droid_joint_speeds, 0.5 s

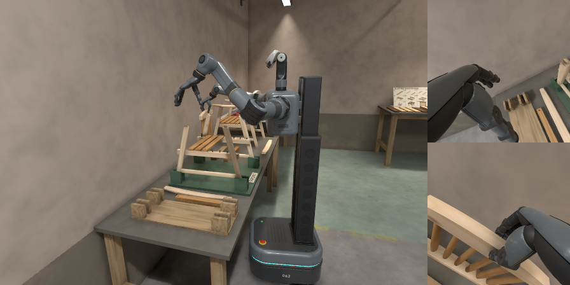R joints 29 80 -11 84 76 -69 10, 613 -551 371, 0 3 -100, 100 -9 0, 19, tips 17 27 123, 25 62 125, 6 63 125, -14 63 121. L joints 52 82 -11 119 81 -97 45, 532 293 548, 0 0 -100, -100 0 0, 96, tips 17 13 122, 29 -106 123, 6 -107 125, -18 -107 121. Torso joints 593. Base. Camera 200 1554 703, 16 -95 -27, -99 -16 -4

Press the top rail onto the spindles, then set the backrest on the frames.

[0.68, -0.23, -0.32, 0.01, -0.26, -0.36, 0.35, 0.96, 0.000, 0.000, 0.000, 0.000, 0.000, 0.000, 0.000, 0.000, 0.000, 0.000, 0.000, 0.000, 0.00, 0.00, 0.00, 0.00, 0.00, 0.00, 0.00, 0.00, 0.000, 0.000, 0.000, 0.000, 0.000, 0.000, 0.000, 0.000, 0.000, 0.000, 0.000, 0.000, 0.000, 0.000, 0.000, 0.002]
